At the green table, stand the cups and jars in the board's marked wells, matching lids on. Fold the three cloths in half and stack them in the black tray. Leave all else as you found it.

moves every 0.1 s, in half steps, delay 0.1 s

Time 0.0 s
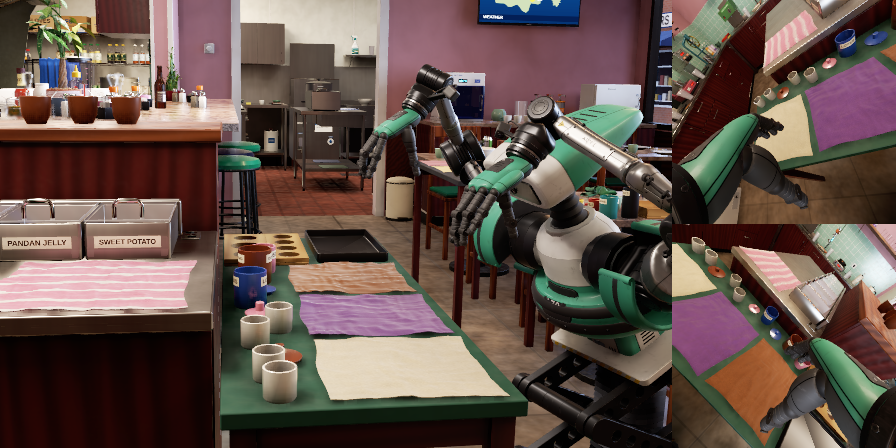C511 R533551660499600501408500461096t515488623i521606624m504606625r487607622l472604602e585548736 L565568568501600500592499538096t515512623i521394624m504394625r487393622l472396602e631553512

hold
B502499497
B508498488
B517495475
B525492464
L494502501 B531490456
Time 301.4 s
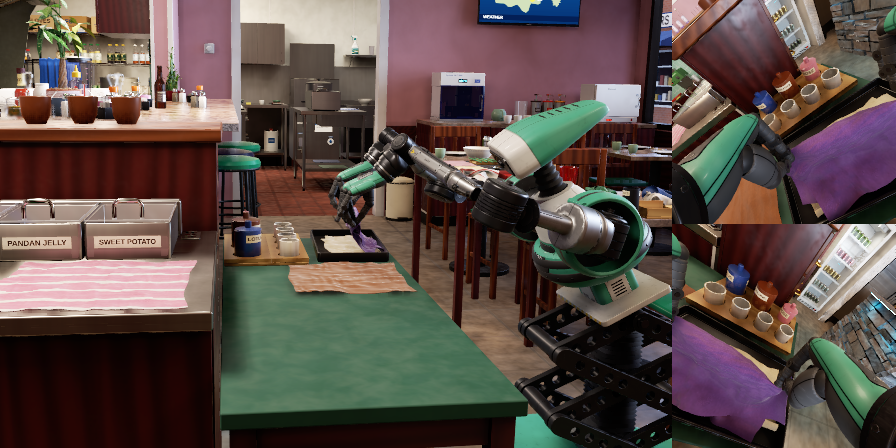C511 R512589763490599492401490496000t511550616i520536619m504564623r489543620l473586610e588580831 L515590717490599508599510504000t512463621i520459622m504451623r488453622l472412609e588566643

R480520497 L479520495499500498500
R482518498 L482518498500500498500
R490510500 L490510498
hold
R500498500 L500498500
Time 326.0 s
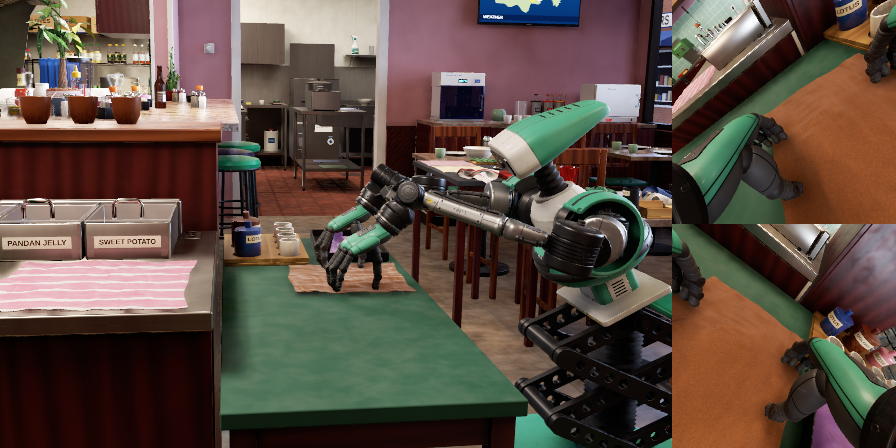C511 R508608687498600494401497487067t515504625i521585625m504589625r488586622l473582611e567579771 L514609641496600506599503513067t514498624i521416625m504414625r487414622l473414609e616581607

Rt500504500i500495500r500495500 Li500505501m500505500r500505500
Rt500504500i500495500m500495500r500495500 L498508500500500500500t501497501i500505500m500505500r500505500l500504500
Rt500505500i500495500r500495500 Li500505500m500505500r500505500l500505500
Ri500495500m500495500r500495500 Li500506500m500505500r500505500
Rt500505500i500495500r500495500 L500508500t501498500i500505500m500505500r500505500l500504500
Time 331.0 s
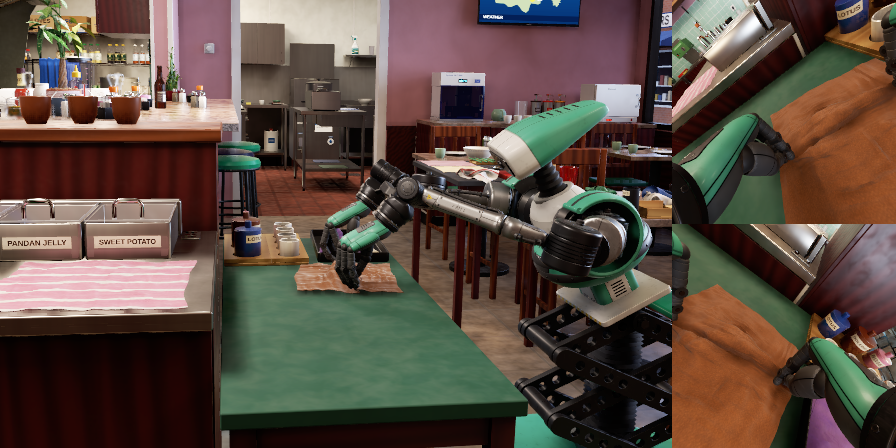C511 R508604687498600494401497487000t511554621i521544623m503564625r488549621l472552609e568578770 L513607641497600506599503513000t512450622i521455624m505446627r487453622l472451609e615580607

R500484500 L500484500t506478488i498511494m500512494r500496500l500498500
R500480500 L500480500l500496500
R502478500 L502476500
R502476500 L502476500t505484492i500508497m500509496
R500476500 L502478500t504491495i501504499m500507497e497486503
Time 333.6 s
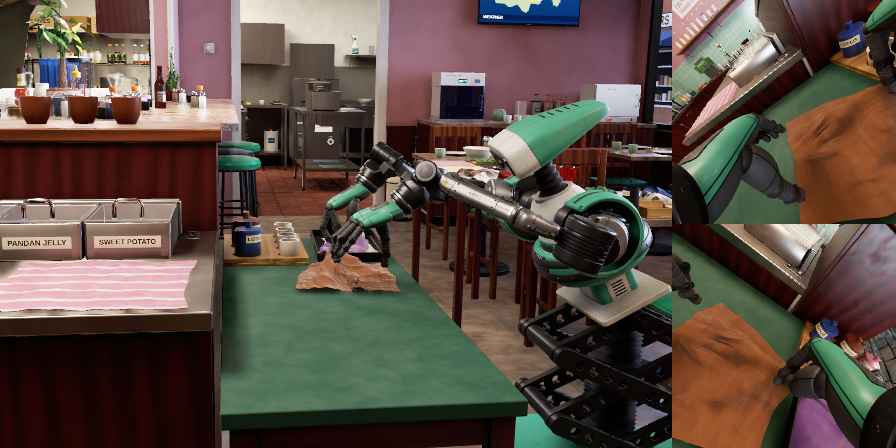C511 R508595687498600492401497487000t511554621i521543623m503564625r488549621l473550609e569573769 L516596642483598504598516512089t514505624i522401626m504401626r487401622l472402606e620578605

R501504502 L510502502498500508500t501499500m500501499
R501504502498500500500 L510500502498500508500
L510500502498500508500
R500502500 L508502502500500508500
R500506500 L505506503
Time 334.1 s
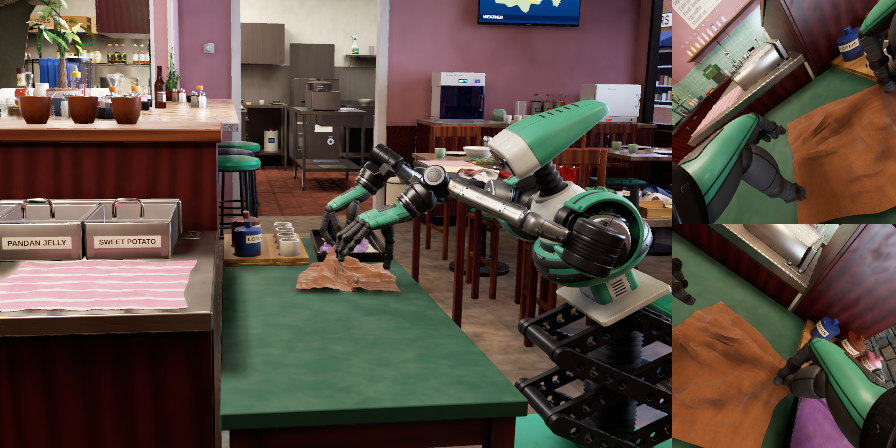C511 R508596688499600491401498487000t511554621i521543623m503564625r488549621l473550609e568573770 L518596642477597503597523512086t515504624i521403627m504402625r487401622l472402606e624580603

R500512502 L504512501
R499514504498500501500 L502518500
R501514502 L500520500
R501514502 L500518500
R501514502498500500500 L502518500
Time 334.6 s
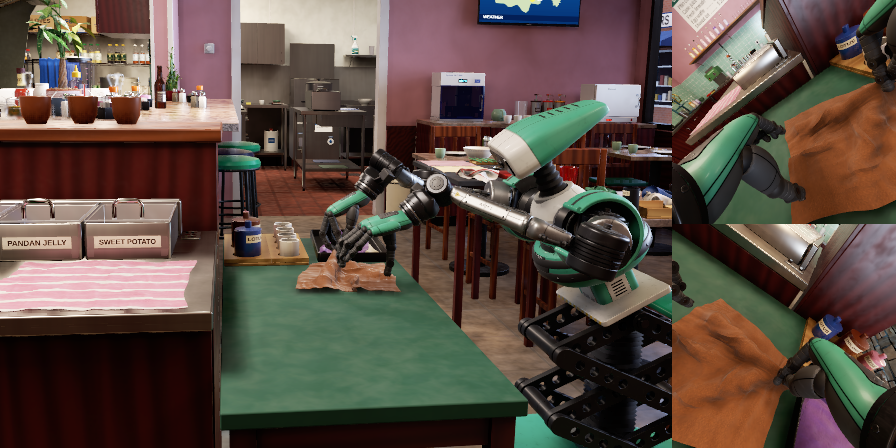C511 R508599688498600490401497487000t511554621i521543623m503564625r488549621l473550609e568575772 L519600642475597504596524512087t515504624i521403627m504402625r487401622l472402606e626581602

R499514504 L502518500
R501514504 L502518500
R501510502 L500516500
L500516500
L500514500
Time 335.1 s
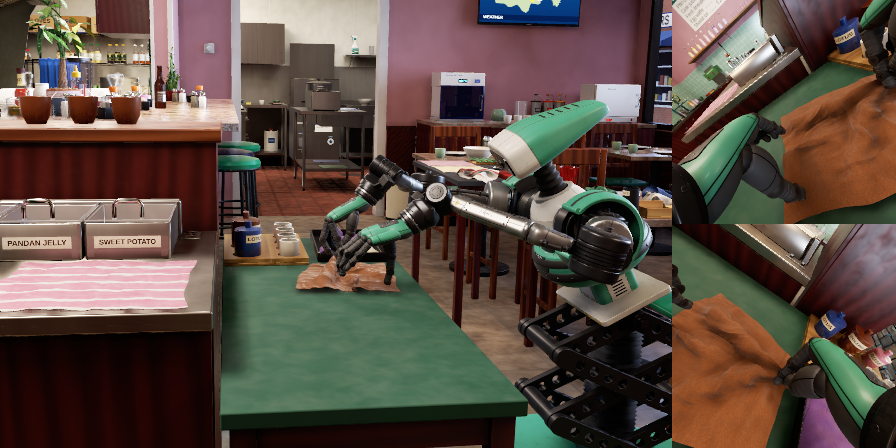C511 R508602689498599490401497487000t511554621i521543623m503564625r488549621l473550609e567577773 L519605642475597504596524512087t515504624i521403627m504402625r487401622l472402606e627583601

L502514500
L504508499
L508506500
L510506500
L510506500t500503500
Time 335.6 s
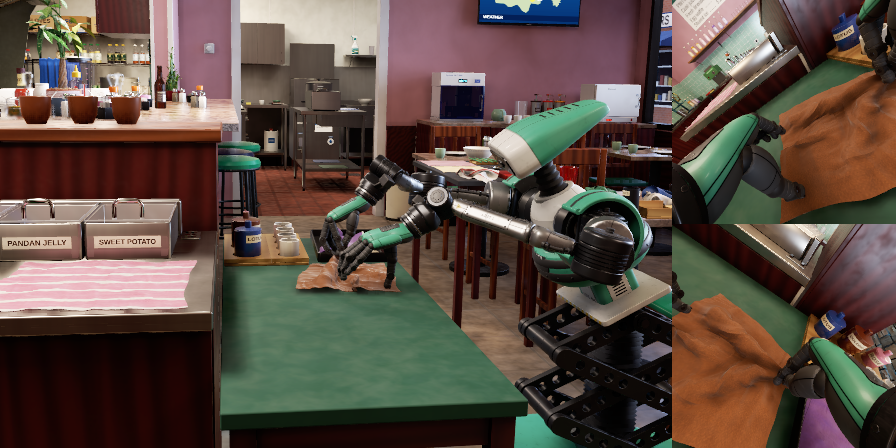C511 R508602689498599490401497487000t511554621i521543623m503564625r488549621l473550609e567577773 L520607642475597504596524512084t515501625i521403627m504402625r487401622l472402606e628583601

L510506500t500505499
L513506499t499508499
L515506499t499510498
L515506499t499512498
L512506501t499513498
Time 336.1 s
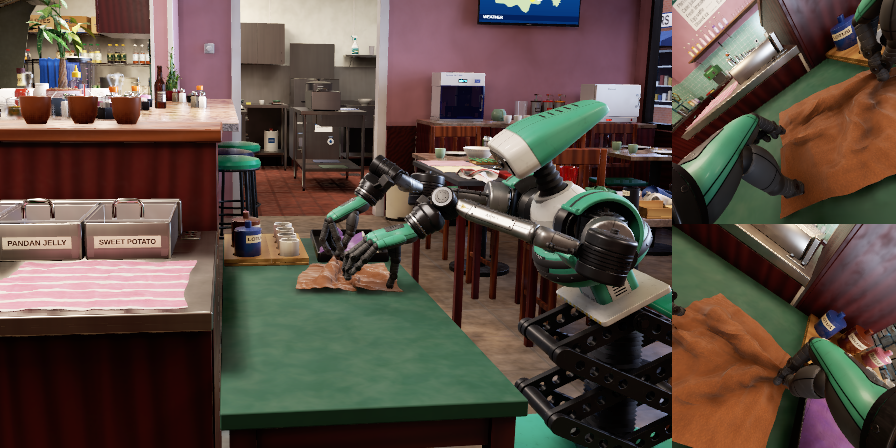C511 R508602689498599490401497487000t511554621i521543623m503564625r488549621l473550609e567577773 L522607642475597504596524512081t516498625i521403627m504402625r487401622l472402606e630584600

L512506501t499513497
L512506501t499513497
L515508499
L515508499t499512497
L515508499
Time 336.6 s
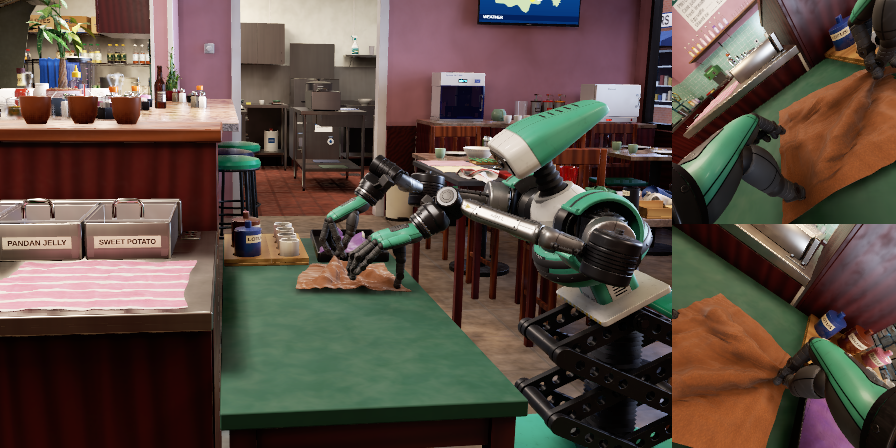C511 R508602689498599490401497487000t511554621i521543623m503564625r488549621l473550609e567577773 L524606642475597504596524512086t515503625i521403627m504402625r487401622l472402606e632584600

L512508501
L512508501
L515508499
L515508499
Lt499511497
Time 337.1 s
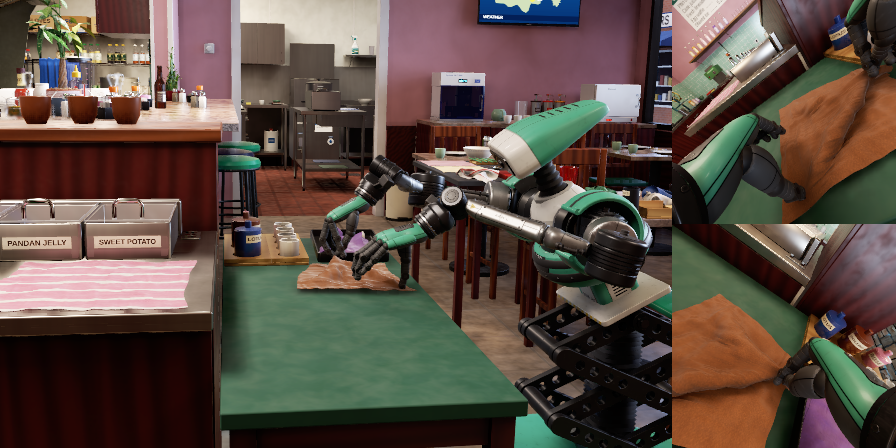C511 R508602689498599490401497487000t511554621i521543623m503564625r488549621l473550609e567577773 L527606642475597504596524512086t515504624i521403627m504402625r487401622l472402606e634584599

L506508499
hold
hold
L502498500500500498500t499512497i500497499m500498501r500498500l500498499
L498490501499500496500t499514496i500495498m500495500r500496500l500496498
L494480501t499510497m500496500e489486504
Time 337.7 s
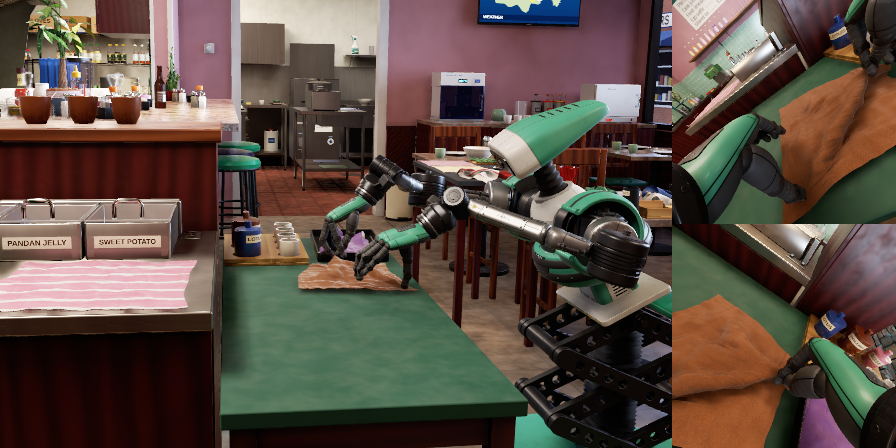C511 R508602689498599490401497487000t511554621i521543623m503564625r488549621l473550609e567577773 L528607642476597504597523512090t515508623i521403627m504402625r487401622l472402606e634584599

L489478502501502496500t500498502
L473486502502504492500t500492503
L452498503501508488500
L437504504499510485500
L436504504499512485500
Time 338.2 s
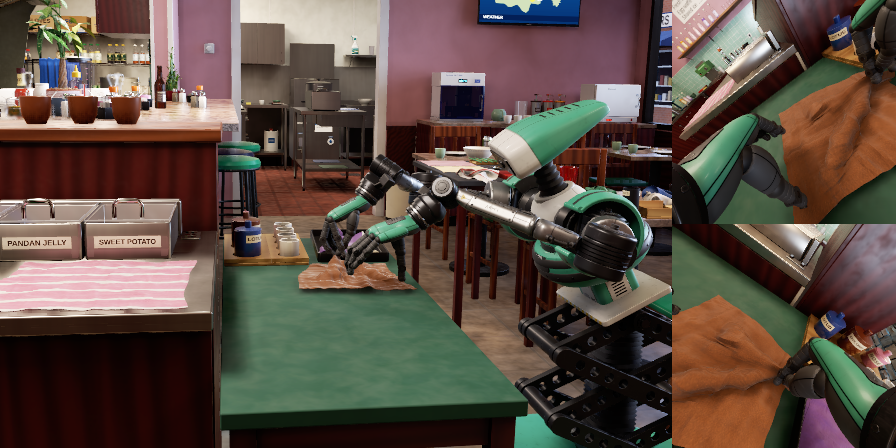C511 R508602689498599490401497487000t511554621i521543623m503564625r488549621l473550609e567577773 L523603643483598505598517510095t514511623i521402627m504398625r487397622l472398604e627581601

L439502504501512486500
L443504505501510488500
L456508504500508492500
L471514501499504494500
L480514499501502496500
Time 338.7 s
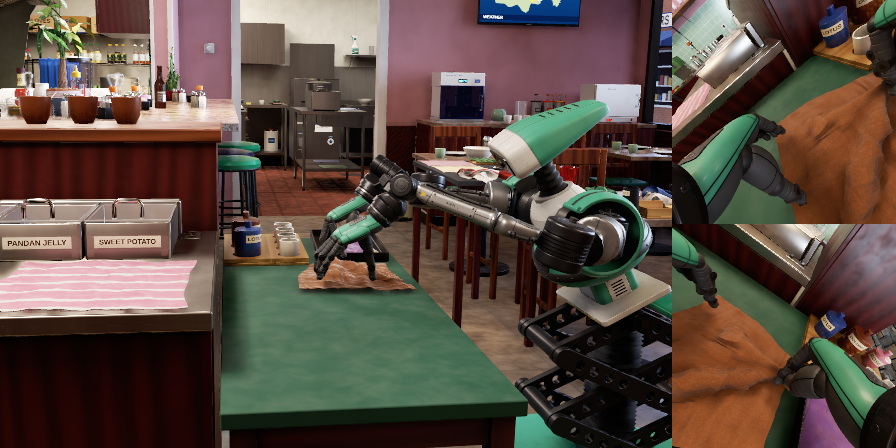C511 R508602689498599490401497487000t511554621i521543623m503564625r488549621l473550609e567577773 L508605644495600506600505500094t515509624i521402627m504398625r487397622l472398604e611580610

L484514500500502498500
L490508500
hold
hold
hold
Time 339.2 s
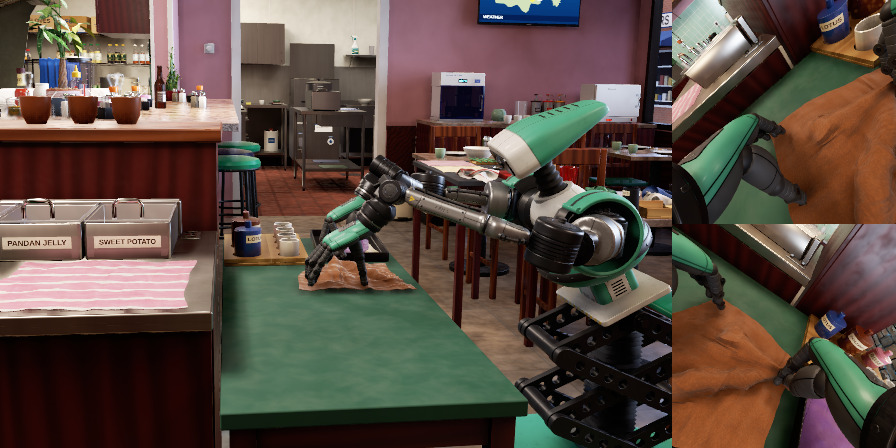C511 R508602689498599490401497487000t511554621i521543623m503564625r488549621l473550609e567577773 L505608644497600507600503499094t515509624i521402627m504398625r487397622l472398604e608581612

hold
L500510500t500493501i500499499m500506501r500504500l500504502
L500520500i500499499m500506501e500500498
Li500498499m500505500
L500508500t500495500i500496498m500504499r500504500l500502501
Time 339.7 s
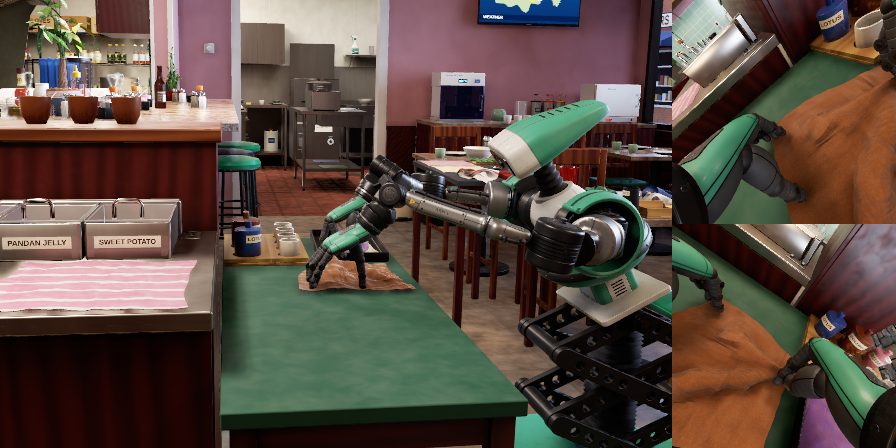C511 R508602689498599490401497487000t511554621i521543623m503564625r488549621l473550609e567577773 L505609644497600507600503499086t515505624i521405627m504403626r487401622l472402606e609581612

Lt500495500m500504499
L500508500t501494500i500494498m500505500r500504500l500502501
Lt501492501i500491498m500505501r500504500l500503501
Lt501494501m500505501r500504500l500504501
Lt501497501m500505500r500504500l500503501
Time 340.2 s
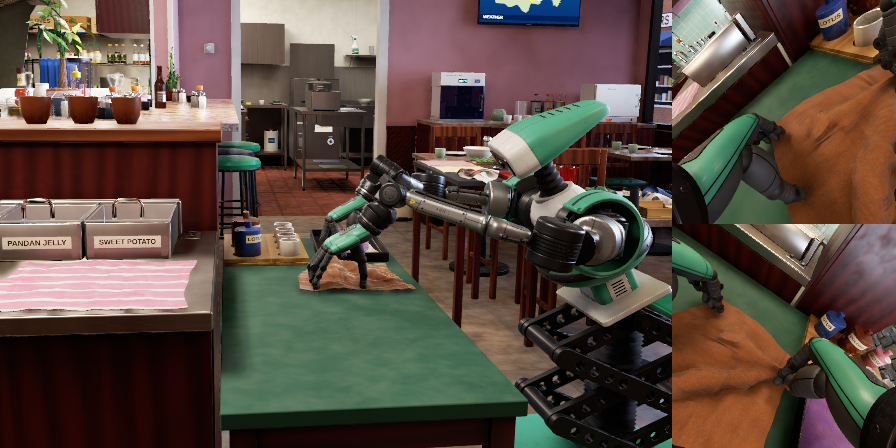C511 R508602689498599490401497487000t511554621i521543623m503564625r488549621l473550609e567578773 L505610644498600507600502499085t514504624i521401626m504408625r488406622l472405607e609580612

Lr500504500l500504502
Lm500505500r500504500l500509502
Lm500505500r500504500
Lt501497501m500505500r500504500
Lm500505500r500504500l500503500
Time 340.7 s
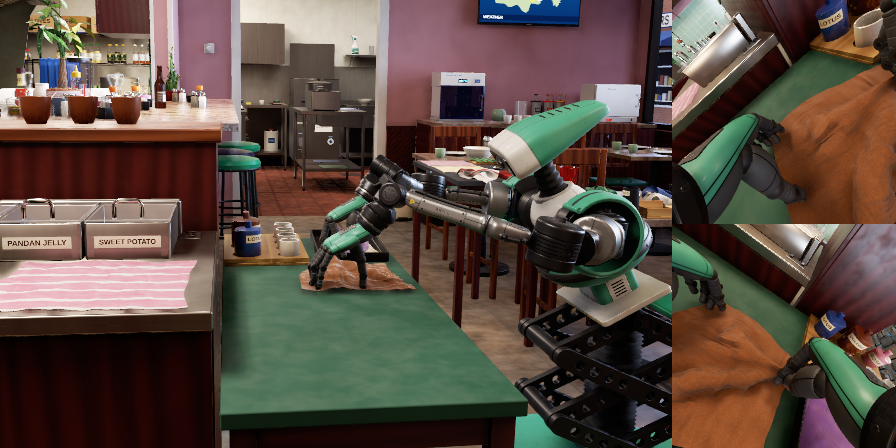C511 R508602689498599490401497487000t511554621i521543623m503564625r488549621l473550609e567578773 L505610644498600507600502499084t514505624i521398625m504413625r488412622l472416610e609580612

Lm500505500r500504500l500504500
Lt501498501m500505500r500505500
Lm500505500r500505500l500504500
Lt501499500m500505499r500505500l500504500
Lt501500500m500505500r500505500
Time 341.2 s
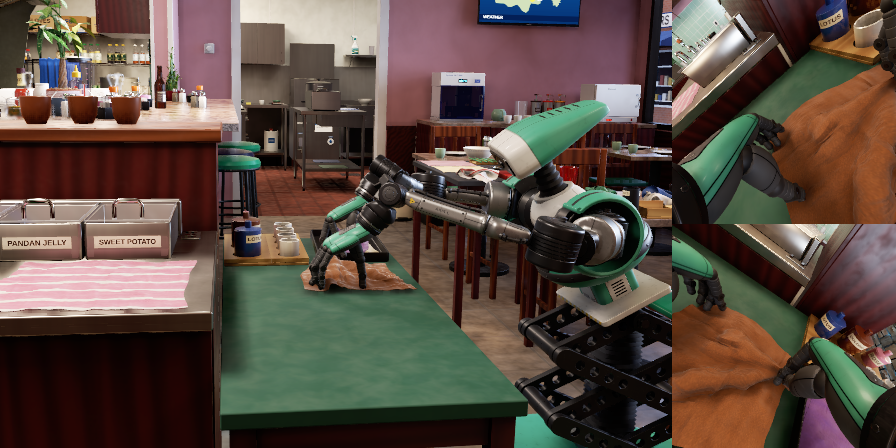C511 R508602689498599490401497487000t511554621i521543623m503564625r488549621l473550609e567578773 L505609644498600507600502499081t514505624i521398625m504420626r488419622l472421610e609580612

Lm500505500r500505500l501504500
Lm500505500r500505500l501504500
Lm500505500r500506500l500504500
Lm500505499r500506500l500504500
Lm500505500r500506500l500504500
